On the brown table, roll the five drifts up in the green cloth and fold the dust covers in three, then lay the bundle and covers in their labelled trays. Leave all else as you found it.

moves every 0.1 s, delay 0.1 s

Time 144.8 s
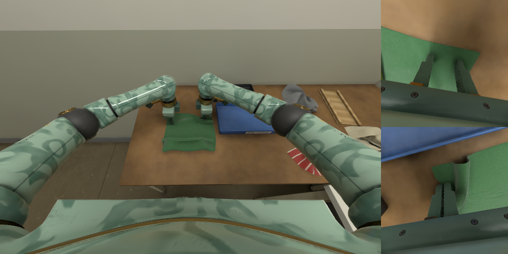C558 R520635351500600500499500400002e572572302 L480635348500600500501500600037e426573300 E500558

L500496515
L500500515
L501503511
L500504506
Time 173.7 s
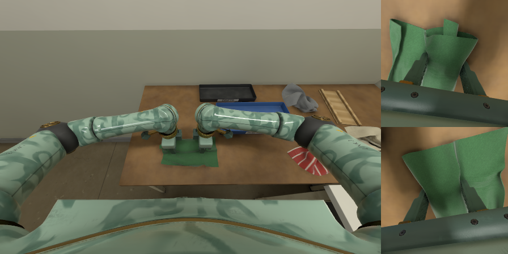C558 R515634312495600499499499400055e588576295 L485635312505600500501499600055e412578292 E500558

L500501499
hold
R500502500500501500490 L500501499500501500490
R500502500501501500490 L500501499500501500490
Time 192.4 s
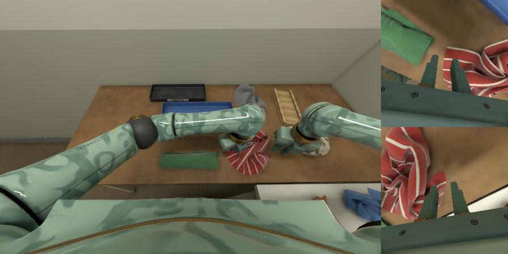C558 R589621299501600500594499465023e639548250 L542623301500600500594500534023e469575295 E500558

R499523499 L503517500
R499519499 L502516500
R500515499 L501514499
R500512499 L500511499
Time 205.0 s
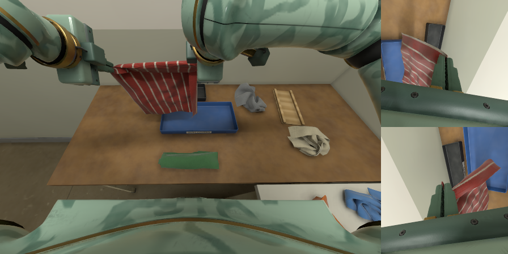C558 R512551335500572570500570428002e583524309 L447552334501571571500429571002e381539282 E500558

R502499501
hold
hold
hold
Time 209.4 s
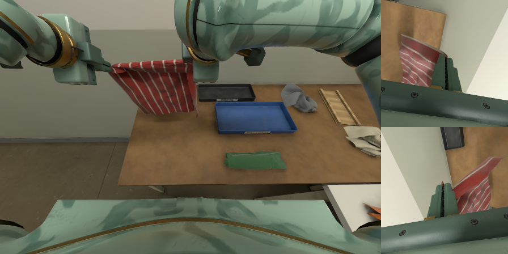C558 R510551334499571571499571429002e581523309 L446552334501571571501429571002e380539281 E500558

hold
hold
hold
hold
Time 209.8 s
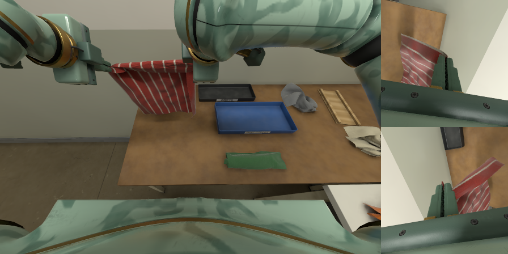C558 R510551335499571571499571429002e580523309 L446552334501571571501429571002e380539281 E500558

hold
hold
hold
hold
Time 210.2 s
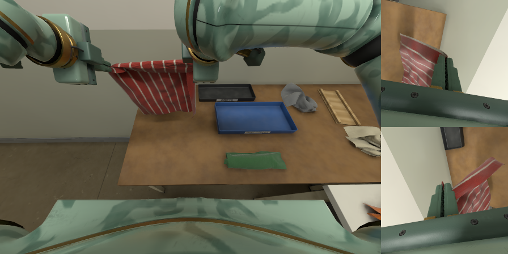C558 R510551335499571571499571429002e580523309 L446552334501571571501429571002e380539281 E500558

hold
hold
R503502501 L500501501
R502505503 L500504503
R502509506 L500509506
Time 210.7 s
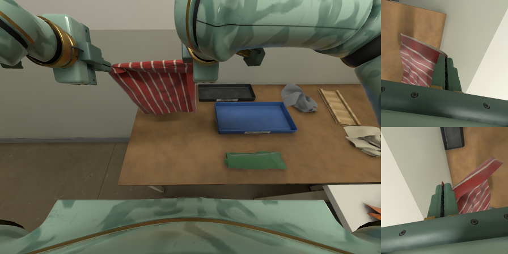C558 R510551335499571571499571429002e580524309 L446552334501571571501429571002e380540281 E500558

R501514508 L500513509
R501517511 L500516511
R501519512 L500518513
R501520513 L501519514
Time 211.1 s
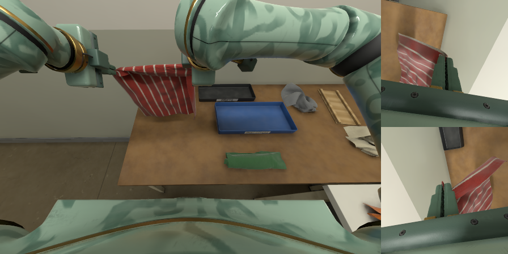C558 R509557338499571570499570429002e580530310 L446557338500571570501430571002e380544281 E500558

R501520513e500526500 L501519514
R502520514500500499500e500526499 L501519515
R502519515499501499500e500523498 L501518516499500500500
R502518516497501500500 L501517516497500500500
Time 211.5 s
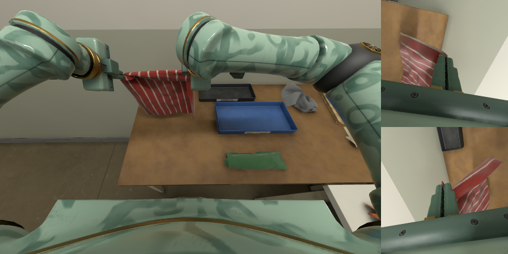C558 R509565344500571570500570429002e580540310 L446566345500571570500430571002e382550281 E500558

R502518516497500500500 L501517516497500500500
R502518517497500500500 L501517516497500500500
R502517517497500500500 L501517517497500500500
R503516517497500500500 L501516517497500500500
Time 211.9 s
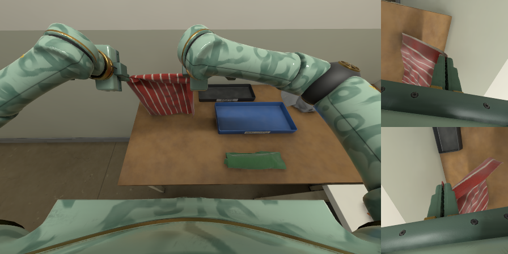C558 R509573352500574567499567426002e579548309 L446574352500574567501433574002e384554283 E500558

R503516517497500500500 L501516517497500500500
R503517518496500500500 L502516518497499500500
R502516518496500500500 L501516518497499500500
R503516518496500500500 L501515518496500499500
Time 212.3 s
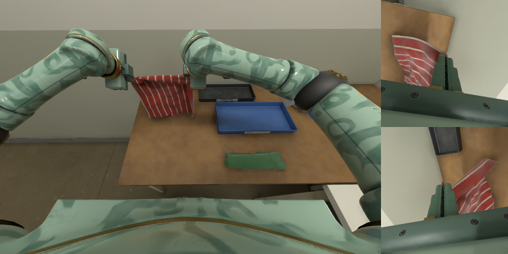C558 R509580359500578563499563422002e578552309 L446581360500577563501437577002e388558286 E500558

R503515518496500500500 L501514518496500499500
R503514519496500500500 L501514518496500500500
R503514519496500500500 L501514519495500500500
R503515519495500500500 L501513519495500500500
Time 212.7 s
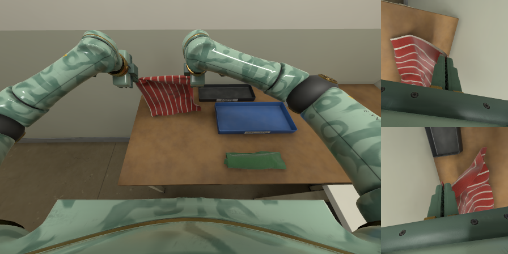C558 R509587368500581558499558419002e574554309 L446587368500581558501442581002e393560289 E500558

R503514518495500500500 L502512519496500500500
R503512517496500500500 L502511517496500500500
R503510514497500500500 L501509514497499500500
R504507510497500500500 L501507510498499500500
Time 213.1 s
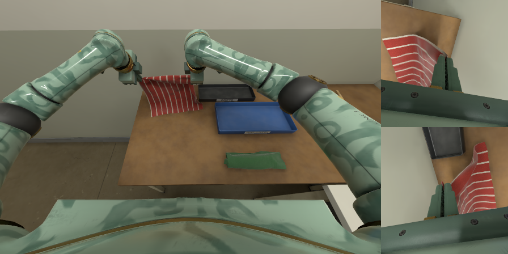C558 R509592376500585552499552415002e570555309 L446593376500585552501448585002e399561294 E500558

R503505506 L501504506
L501501502499500500500
hold
hold
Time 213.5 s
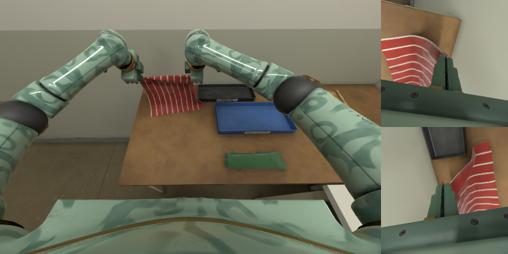C558 R509595379499586550499550414002e567555309 L446595379500587550501450587002e401561295 E500558

hold
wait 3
R503499498 L501497498
R503496495 L501492494
R502492490 L501485489
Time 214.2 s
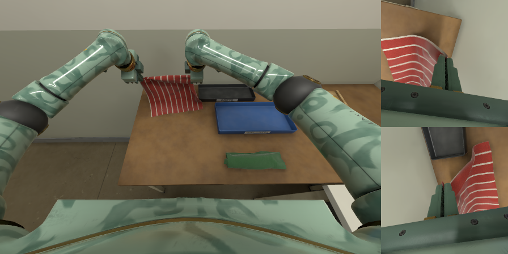C558 R509594378499586550499550414002e567555309 L446595379500587550501450587002e401561295 E500558

R501488485499501499500 L500479484
R500485481 L499474480
R499483478 L499470478
R499482477 L500469477
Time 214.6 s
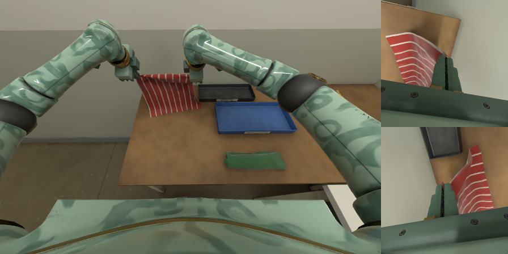C558 R508589372500587550499550413002e570554309 L445586372500586550501450586002e397557293 E500558

R500483476 L500470475
R500485473498500499500 L499473472498500500500
R500486470496500499500 L500477469496500500500
R500489466494501499500 L501483465494500500500
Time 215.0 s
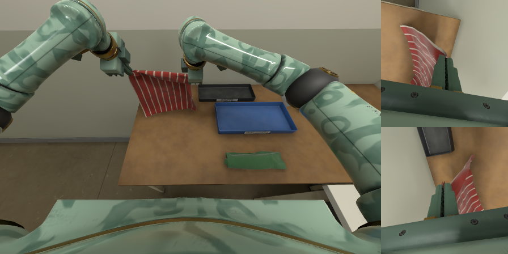C558 R507582361500587550500550413002e573550310 L445574361500587550501450587002e391550291 E500558

R501492462492501500500 L501489462492499500500
R501494460491500500500 L500492460491499500500
R501496460491500500500 L501493459491500500500
R501496460491501499500 L501493459491500500500
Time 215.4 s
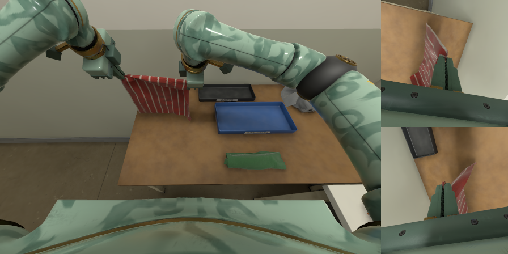C558 R506578345500591541499541409002e575544310 L445568345500591541500459591002e386543287 E500558

R501495459490501499500 L501493459491500500500
R501495459490500500500 L501493459490500500500
R501496460490500500500e502487500 L501494459490500500500
R501500461490500500500e500492500 L502498461490500500500
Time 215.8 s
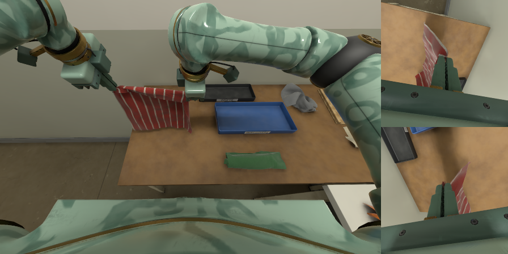C558 R506576328501596530499530405002e577535311 L445565328500595530501470595002e381535283 E500558

R500505464490500500500e500497500 L501504465490500500500
R501513479493500500500 L501512479493500500500
R501520495 L501519495
R501523505 L501522505
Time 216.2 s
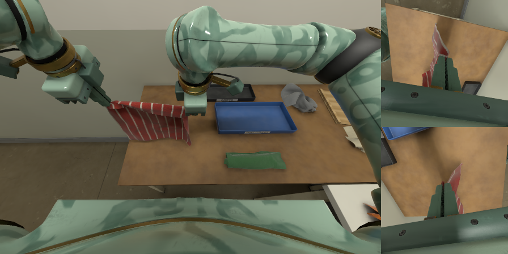C558 R506578314501598518499518402002e577534311 L445567314500598519501481598002e379533280 E500558

R501522510 L501521510e502518503
R501520511 L500520512
R502520513499500500500 L500520513499500501500
R502519514 L500519514
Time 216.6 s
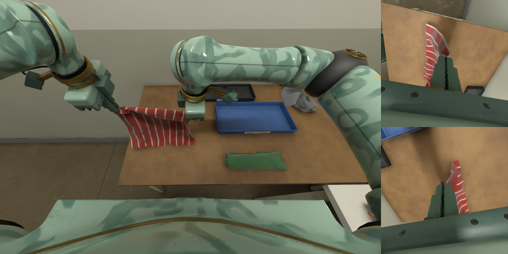C558 R506588318501599517499517401002e577543310 L445577318500598517501483598002e380540280 E500558

R501518514498500500500e499520497 L500518515499499500500
R500511509e499514498 L500511510
Re500505499 L500503503500500500500
hold
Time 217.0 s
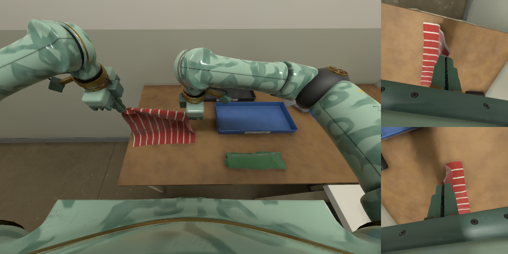C558 R506595323501599514499514401002e577550309 L445584324500599515500485599002e382545282 E500558

hold
hold
R501507507499500500500 L499507508498500500500
R501514515498500500500 L499515516
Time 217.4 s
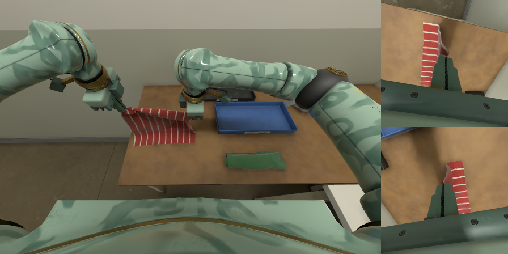C558 R506595323501599515499515401002e577551309 L445584324500599516500484599002e382545282 E500558

R501518518498500500500 L500518520498500500500
R501518518498500500500 L500518520498500500500
R501516518498500500500 L499518519498500500500
R501516517498500500500 L499518519
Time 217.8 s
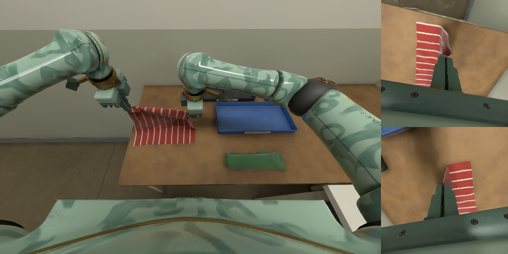C558 R507602331500599511499511401002e576557308 L445592332500599511500489599002e385550285 E500558

R501517517498500500500 L499518519499500501500
R501517518498500500500 L500517519498500501500
R501517518498500500500 L500518519498500500500
R501517519498500500500 L499518520498500500500
